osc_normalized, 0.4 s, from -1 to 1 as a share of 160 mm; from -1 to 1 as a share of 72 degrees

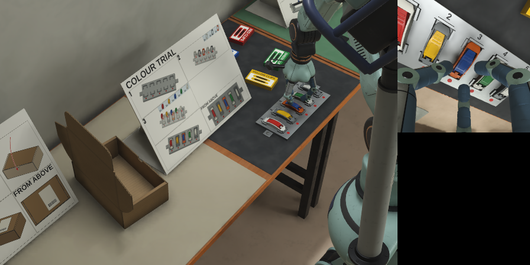R 373 -247 859, 0 0 -100, 2 -100 0, 33, tips 0 -25 147, 21 12 146, -21 13 147. Base. Camera -268 1051 2131, 43 -55 -71, -78 -62 0

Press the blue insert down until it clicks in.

[0.005, -0.002, -0.036, 0.000, 0.000, 0.000, 0.76, 0.000, 0.042, 0.000, -0.030, -0.015, 0.000, 0.038, -0.023, 0.000, 0.000, 0.000, 0.000]
